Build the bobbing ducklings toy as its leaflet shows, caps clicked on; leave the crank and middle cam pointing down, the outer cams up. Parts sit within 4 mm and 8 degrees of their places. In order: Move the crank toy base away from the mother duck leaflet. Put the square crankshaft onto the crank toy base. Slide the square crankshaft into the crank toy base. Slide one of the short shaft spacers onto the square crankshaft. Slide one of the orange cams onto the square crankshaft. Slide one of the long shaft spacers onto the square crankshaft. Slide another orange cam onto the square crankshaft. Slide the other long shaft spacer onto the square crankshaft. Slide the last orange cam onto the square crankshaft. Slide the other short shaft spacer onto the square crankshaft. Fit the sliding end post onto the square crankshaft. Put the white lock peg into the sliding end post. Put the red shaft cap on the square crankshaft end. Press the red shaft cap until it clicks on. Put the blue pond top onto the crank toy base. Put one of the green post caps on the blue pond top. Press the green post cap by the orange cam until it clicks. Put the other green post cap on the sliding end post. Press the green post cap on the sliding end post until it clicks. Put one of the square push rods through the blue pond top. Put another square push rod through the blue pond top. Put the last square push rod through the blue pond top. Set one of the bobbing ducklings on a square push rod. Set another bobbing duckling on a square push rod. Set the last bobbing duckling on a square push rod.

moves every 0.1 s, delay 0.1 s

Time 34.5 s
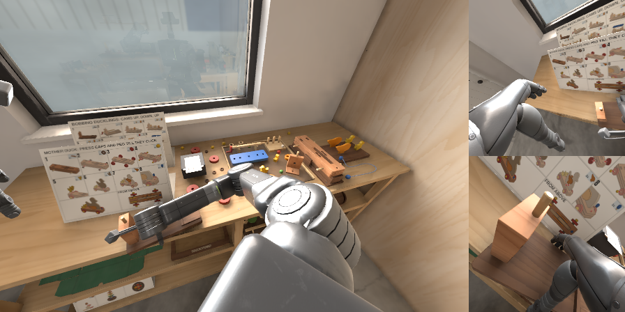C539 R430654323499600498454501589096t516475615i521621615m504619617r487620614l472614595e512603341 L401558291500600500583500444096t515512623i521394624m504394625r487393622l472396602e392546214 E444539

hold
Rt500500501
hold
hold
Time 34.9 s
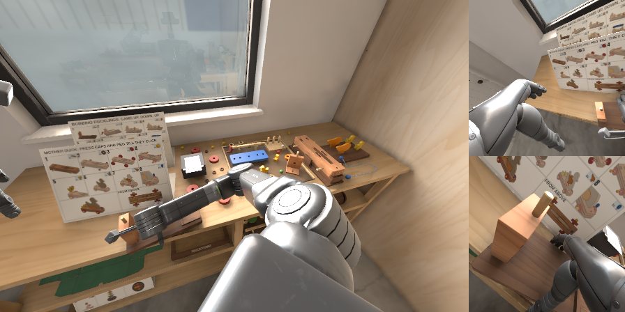C539 R430654323499600498454501589096t515475616i521619616m504619617r487619614l472616594e512603341 L401558291500600500583500444096t515512623i521394624m504394625r487393622l472396602e392546214 E444539

hold
R500496499
R500493499
R500487499
R501482499t500502501i500498502m500498502r500498502l500497502
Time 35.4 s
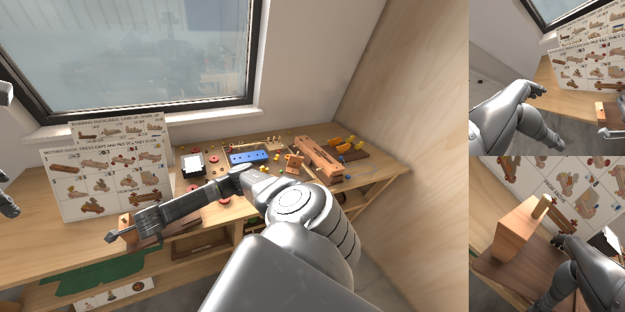C539 R430652323499600498454501589096t515475616i521619616m504619617r487619614l472616594e511603341 L401558291500600500583500444096t515512623i521394624m504394625r487393622l472396602e392546214 E444539

R501474499t500509505i500492506m500492506r500493505l500492506
R500468499t500512507i500488508m500488508r500489507l500489508
R500462499t500511506i500486507m500487506r500488506l500490507
R500458499t500508504i500484505m500487503r500488503l500490505e492484508
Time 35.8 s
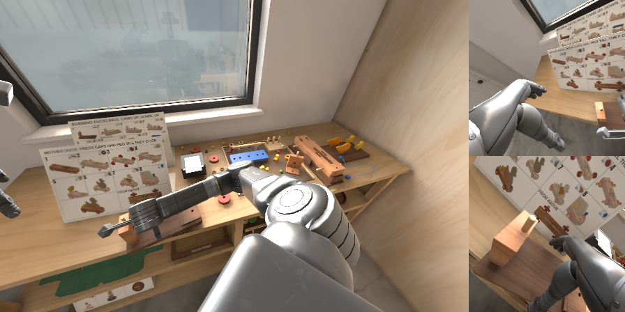C539 R430643323499600498454501589096t515481620i521613621m504613622r487613618l473606601e510600342 L401558291500600500583500444096t515512623i521394624m504394625r487393622l472396602e392546214 E444539

R500459499t500510503i500487502m500487501r500489501l500490505e491483508
R500465499t500512502i500490500m500488500r500489500
R501475499t500510501m500488500r500487500l500499501
R500483499t500511500i500493499m500488500r500487500l500497501
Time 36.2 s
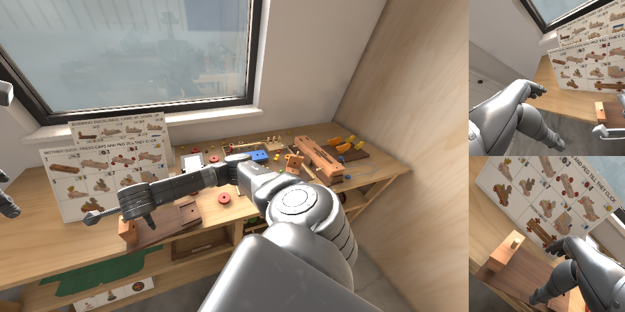C539 R430628323499600498454501589086t515494625i521593627m504596625r487598621l472594607e507594345 L401558291500600500583500444096t515512623i521394624m504394625r487393622l472396602e392546214 E444539

Rt500509500i500490500m500488500r500487500l500492502
Rt500510500i500489500m500488500r500487500l500488502
R501499499t500510500i500489500m500489500r500489500l500489500
Rt500509500i500495500m500495500r500495500
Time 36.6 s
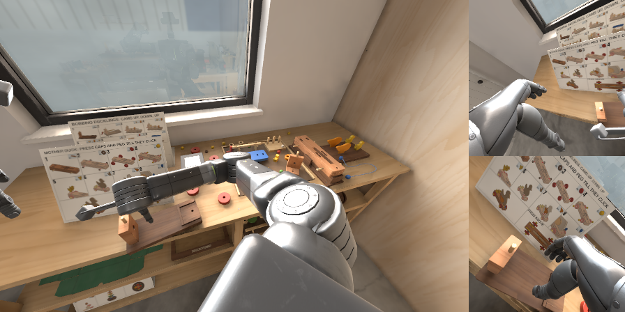C539 R430624323499600498454501589058t515508625i521582626m504580625r487580621l473583611e506593345 L401558291500600500583500444096t515512623i521394624m504394625r487393622l472396602e392546214 E444539

Rt500509500i500495500m500496500r500496500l499500499
Rt500502500l500498500
Rt501513498i500490499m500494499l500498500
Rt500502500i500498500m500499500
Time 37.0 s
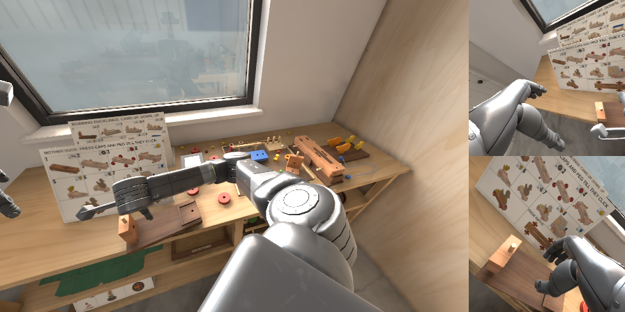C539 R430624323499600498454501589044t515516625i521576626m504575625r487575621l472579609e506593346 L401558291500600500583500444096t515512623i521394624m504394625r487393622l472396602e392546214 E444539

Rt500509498i500495499m500498499
Rt499497500i500503500m500502500 L497502498499501498500
L492506497496503495500
Rt500496501 L485511495494505491500
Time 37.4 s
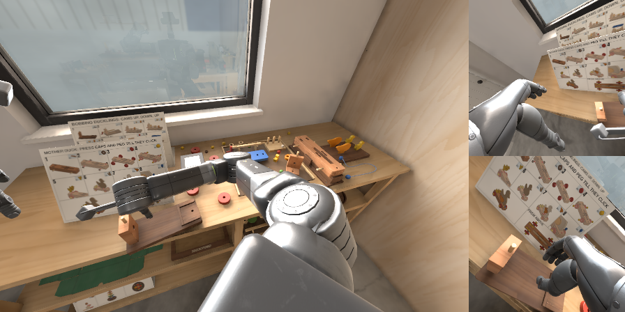C539 R430624323499600498454501589034t515523624i521571625m504572625r487575621l473577609e506593346 L401559291501600499583499444096t515512623i521394624m504394625r487393622l472396602e392547214 E444539

L479516494493508487500
L474520492493510483500
L470523489495512480500e494514485
L467525487498513478500e494515482
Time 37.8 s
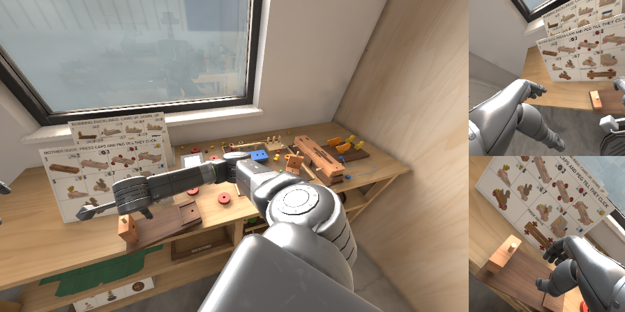C539 R430624323499600498454501589040t515519624i521574625m504574625r487575621l473577609e506593346 L394565289518598489575479437096t515512623i521394624m504394625r487393622l472396602e390551211 E444539

L463527484503513477500e494519482
L459528481507513476500e495520482
L457529478512511477500e496521480
L454529476517509479500e497519479
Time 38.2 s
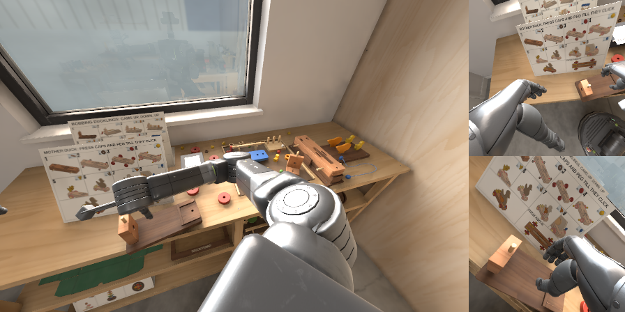C539 R430623323499600498454501589040t515519624i521574625m504574625r487575621l473577609e506593346 L380576283546587484551460424096t515512623i521394624m504394625r487393622l472396602e388558204 E444539

L454529474521505483500e498520479
L454528471522501488500e499519479
L454528468522498492500e500518480
L458525469520495495500e500514484
